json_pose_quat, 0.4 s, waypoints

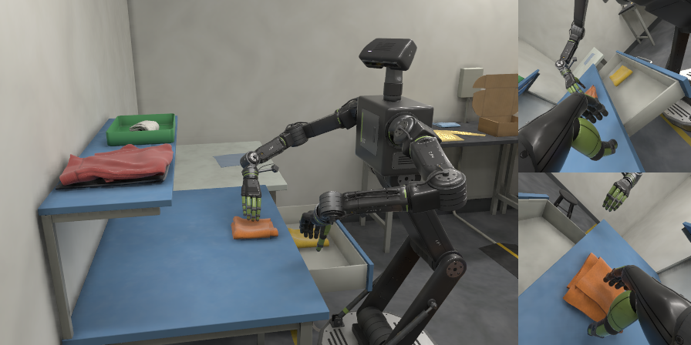R 516 -81 864, 9 13 -99, 1 99 13, 83, tips 15 -2 124, 21 96 125, 4 96 125, -13 96 121, -28 97 106. L 372 301 927, 11 -17 -98, 5 98 -17, 47, tips 15 -16 124, 21 -78 125, 4 -78 125, -13 -78 122, -27 -80 109. Base. Camera 725 1529 1574, -13 -94 -31, -99 15 -1
{"right": {"position": [0.516, -0.081, 0.864], "rotation": [0.043, 0.010, 0.997, 0.067], "gripper": 0.083, "thumb": [0.015, -0.002, 0.124], "index": [0.021, 0.096, 0.125], "middle": [0.004, 0.096, 0.125], "ring": [-0.013, 0.096, 0.121], "little": [-0.028, 0.097, 0.106]}, "left": {"position": [0.372, 0.301, 0.927], "rotation": [0.055, 0.020, 0.995, -0.086], "gripper": 0.047, "thumb": [0.015, -0.016, 0.124], "index": [0.021, -0.078, 0.125], "middle": [0.004, -0.078, 0.125], "ring": [-0.013, -0.078, 0.122], "little": [-0.027, -0.080, 0.109]}, "base": [0.000, 0.000, 0.000]}

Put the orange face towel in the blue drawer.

{"right": {"position": [0.516, -0.081, 0.844], "rotation": [0.044, 0.010, 0.996, 0.071], "gripper": 0.082, "index": [0.021, 0.095, 0.125], "middle": [0.004, 0.095, 0.125]}, "left": {"position": [0.373, 0.298, 0.926], "gripper": 0.046}}
